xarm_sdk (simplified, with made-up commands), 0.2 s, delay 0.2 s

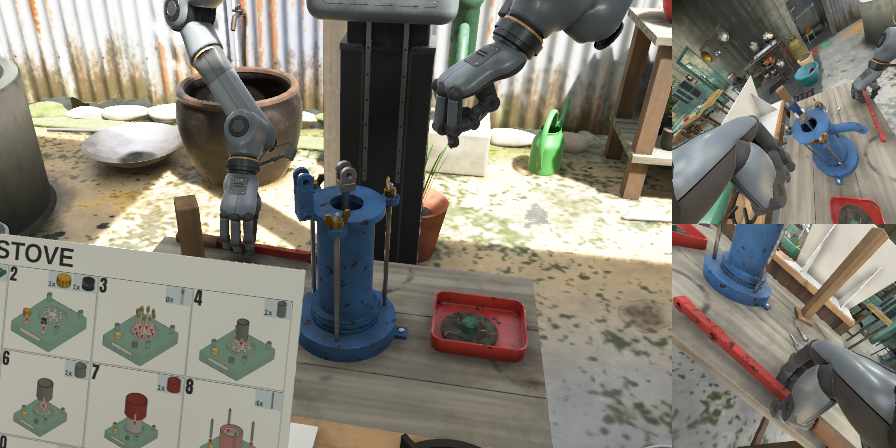R 322 -221 22, 0 1 -100, 100 3 0, 23, tips 17 27 123, 25 67 124, 6 65 124, -14 66 121. L 507 153 348, 2 0 -100, -47 88 -1, 0, tips 23 -43 81, 24 -48 124, 6 -44 75, -13 -40 67. Base. Camera 1312 126 685, -85 -15 -51, -17 98 0
right.set_servo_cartesian([321.6, -220.8, 21.9, -179.9, -0.6, 91.7])
right.set_gripper_position(199)
right.move_thumb(16.5, 27.1, 123.4)
right.move_index(25.3, 67.0, 124.4)
right.move_middle(5.6, 65.3, 124.5)
right.move_ring(-14.3, 66.4, 120.9)
left.set_servo_cartesian([506.9, 153.2, 348.5, -179.6, 0.9, -152.0])
left.set_gripper_position(0)
left.move_thumb(23.4, -43.5, 80.9)
left.move_index(23.5, -47.5, 124.0)
left.move_middle(5.6, -44.0, 75.3)
left.move_ring(-13.1, -40.2, 66.9)
base.move(0.0, 0.0, 0.0)

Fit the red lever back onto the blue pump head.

right.set_gripper_position(90)
right.move_thumb(16.5, 32.1, 123.4)
right.move_index(25.1, 60.4, 124.4)
right.move_middle(5.6, 57.1, 124.6)
right.move_ring(-14.0, 57.9, 120.9)
left.set_servo_cartesian([506.9, 153.3, 348.4, -179.6, 0.9, -152.0])
left.move_thumb(23.4, -44.0, 80.9)
left.move_index(23.3, -47.4, 124.2)
left.move_middle(5.6, -43.7, 75.5)
left.move_ring(-13.0, -40.6, 66.7)
base.move(-0.1, 0.0, 0.0)
